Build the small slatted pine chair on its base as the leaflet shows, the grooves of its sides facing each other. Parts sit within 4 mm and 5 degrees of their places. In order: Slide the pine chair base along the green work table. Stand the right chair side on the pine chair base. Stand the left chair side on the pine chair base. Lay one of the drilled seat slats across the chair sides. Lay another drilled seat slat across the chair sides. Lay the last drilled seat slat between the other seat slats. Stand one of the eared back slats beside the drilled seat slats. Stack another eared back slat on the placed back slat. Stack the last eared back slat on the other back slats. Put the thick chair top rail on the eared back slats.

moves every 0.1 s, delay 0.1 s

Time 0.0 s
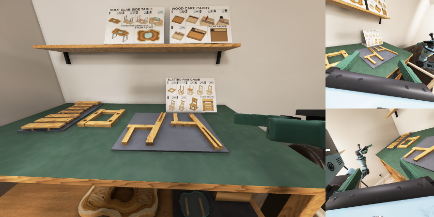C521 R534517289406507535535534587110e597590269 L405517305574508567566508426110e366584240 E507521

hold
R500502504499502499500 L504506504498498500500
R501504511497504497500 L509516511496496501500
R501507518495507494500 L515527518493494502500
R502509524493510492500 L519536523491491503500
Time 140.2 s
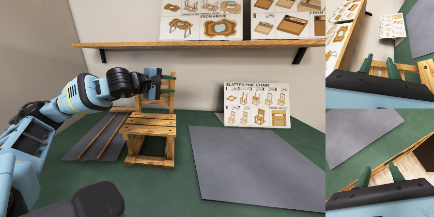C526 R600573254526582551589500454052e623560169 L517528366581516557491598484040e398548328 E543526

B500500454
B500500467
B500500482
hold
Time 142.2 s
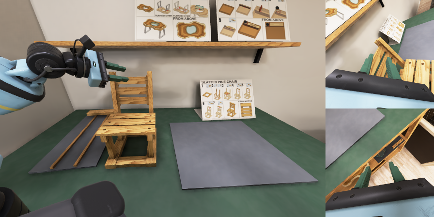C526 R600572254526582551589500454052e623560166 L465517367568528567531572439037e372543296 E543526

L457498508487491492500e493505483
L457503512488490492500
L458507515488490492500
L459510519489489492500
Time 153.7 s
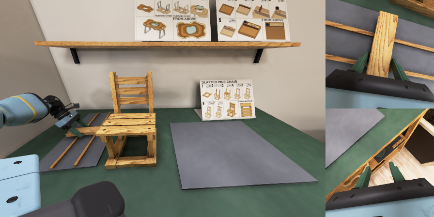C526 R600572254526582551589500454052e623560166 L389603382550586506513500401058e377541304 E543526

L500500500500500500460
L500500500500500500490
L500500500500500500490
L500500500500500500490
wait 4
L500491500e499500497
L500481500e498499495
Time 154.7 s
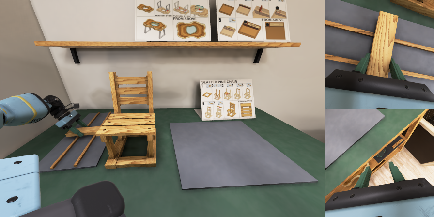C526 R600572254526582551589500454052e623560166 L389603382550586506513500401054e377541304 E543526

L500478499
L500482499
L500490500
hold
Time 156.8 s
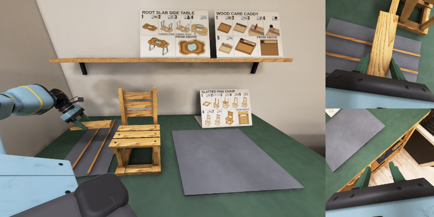C526 R605574259526582551589500454052e623572175 L393596387550586506513500401054e383532309 E543526

L501487500
L503474500499501500500
L505460499499502499500
L507451500499502499500
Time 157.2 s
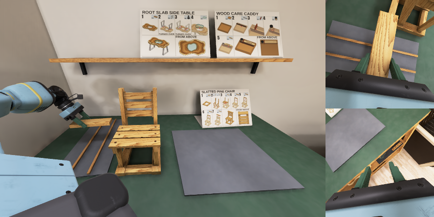C526 R605574259526582551589500454052e623572175 L394591387550586506512499401054e383531309 E543526

L507447500499502499500
L507447500498502499500
L507447500498502499500
L508447500498502499500
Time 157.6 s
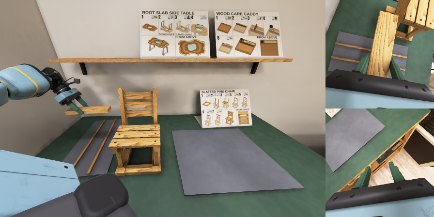C526 R605574259526582551589500454052e623572175 L397568387551586503510497400054e386525310 E543526

L509448500499502498500
L512447499499502498500
L519450498498502499500
L527453497498502499500
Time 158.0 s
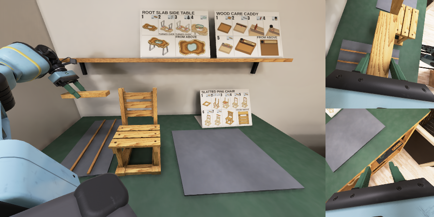C526 R605574259526582551589500454052e623572175 L401545387552585499507495400054e394518316 E543526

L535461496498502499500
L542469494498501500500
L547480492497501500500
L549489491497501500500
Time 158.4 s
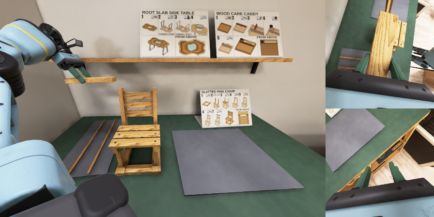C526 R605574259526582551589500454052e623572175 L416528385552585495504491401054e403508318 E543526

L551497491
L552502491498500499500
L552505491497500499500e504489494
L552507492498500500500
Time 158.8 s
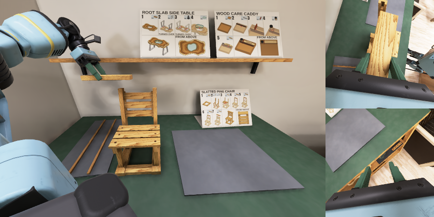C526 R605574259526582551589500454052e623572175 L438526381551585491503487401054e403503313 E543526

L552508492498500500500
L549507492498500500500
L540506493498500500500
R500499500 L529504495
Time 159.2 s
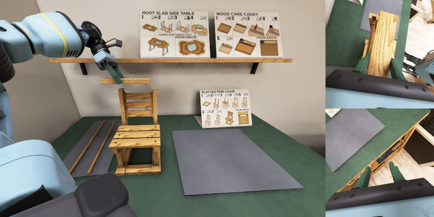C526 R605575259526582551589500454052e623572175 L461529378550585487503483401054e408499313 E543526

L516502497
hold
hold
hold
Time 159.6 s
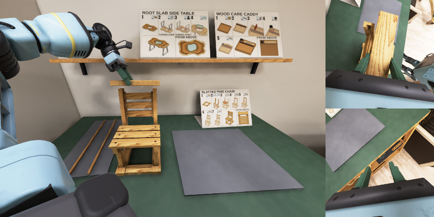C526 R605574259526582551589500454052e623572175 L469531376550585487503483402054e410497314 E543526

L499503509499499500500
L499506517
L499508521
L498508521
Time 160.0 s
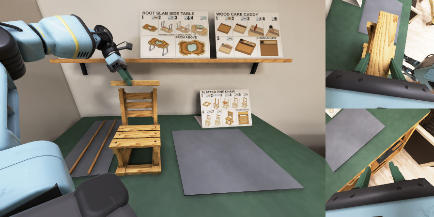C526 R605574259526582551589500454052e623572175 L468532380551585486504482402054e413498317 E543526

L498507519500499500500
L499506516
L500504509
hold
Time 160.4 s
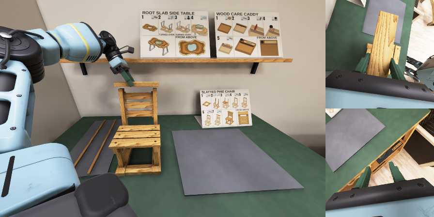C526 R605574259526582551589500454052e623572175 L468535388551585486505481402054e418501322 E543526

hold
hold
L500501500
L500503499
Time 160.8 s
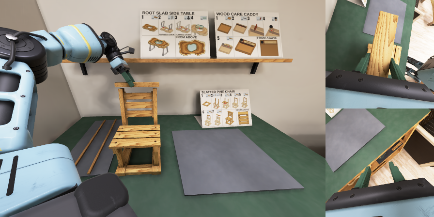C526 R605574259526582551589500454052e623572175 L468536389550585487505482402054e418501323 E543526

L500504499
L500504499
L500505499
L500505499
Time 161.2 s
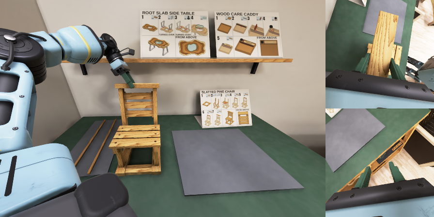C526 R605574259526582551589500454052e623572175 L468538388550585486505481402054e417502323 E543526

L500504499
L500504499
L500505499
L500505499
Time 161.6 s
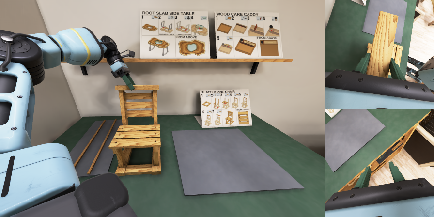C526 R605574259526582551589500454052e623572175 L468540388550585486505481402054e416502322 E543526

L500503499
hold
L500502500
hold
